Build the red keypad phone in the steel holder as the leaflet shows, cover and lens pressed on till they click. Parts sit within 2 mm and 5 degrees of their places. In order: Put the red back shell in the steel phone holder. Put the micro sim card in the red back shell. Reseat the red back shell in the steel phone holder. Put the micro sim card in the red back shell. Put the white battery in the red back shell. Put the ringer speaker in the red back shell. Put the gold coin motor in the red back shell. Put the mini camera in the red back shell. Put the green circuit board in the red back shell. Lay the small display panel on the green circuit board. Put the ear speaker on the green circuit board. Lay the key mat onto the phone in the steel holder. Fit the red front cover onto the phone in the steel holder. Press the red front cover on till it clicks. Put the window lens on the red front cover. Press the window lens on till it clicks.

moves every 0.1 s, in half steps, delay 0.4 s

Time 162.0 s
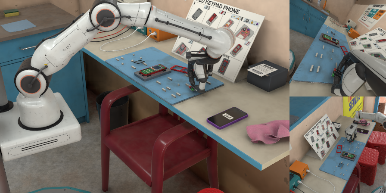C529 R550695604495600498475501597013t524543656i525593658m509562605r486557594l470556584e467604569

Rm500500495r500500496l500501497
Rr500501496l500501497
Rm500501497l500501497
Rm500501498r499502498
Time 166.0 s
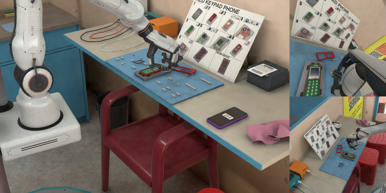C529 R518684627501600500600499501014t524541655i524592657m509562595r486559584l469557576e408572572

R476502515498538502500
R478502514498536502500
R478502514500536502500
R476502515500538502500
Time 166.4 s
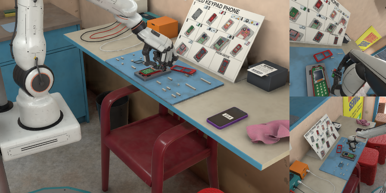C529 R514684631502600501596498474014t524541655i524592657m509562595r486559584l469557576e409573575

R474502515500538502500
R474504515500536502500
R476504515500536502500
R478508514500536502500
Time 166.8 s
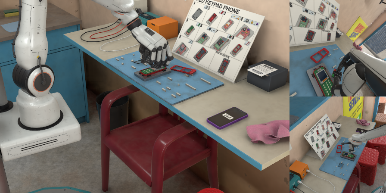C529 R509684634503600501585498448014t524541655i524592657m509562595r486559584l469557576e412574581

R476514515503536504500
R482522510503526504500
R491530504500512502500
R496526499
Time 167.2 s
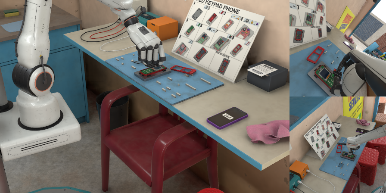C529 R504684638505600501567497426014t524541655i524592657m509562595r486559584l469557576e416576588

hold
R500500498500500502500
R500498498
hold
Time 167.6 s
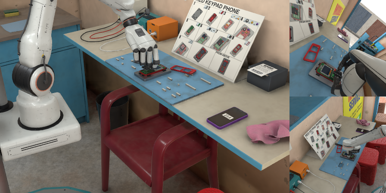C529 R501690640504600501555498416014t524541655i524592657m509562595r486559584l469557576e419578593

hold
hold
R499498496
hold
